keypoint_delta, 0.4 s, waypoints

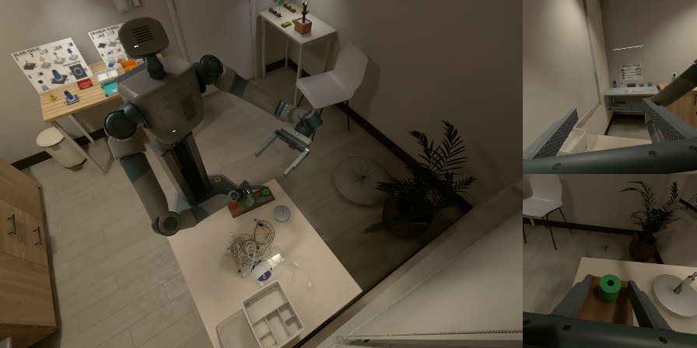R 4 1255 709, 73 56 39, 46 0 -89, 70. L 26 752 554, -66 10 -75, -75 -3 66, 128. Base. Camera 1290, -2 83 56, 100 2 0

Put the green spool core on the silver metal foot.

R499501501521499461481498537 L500500500 B500500500
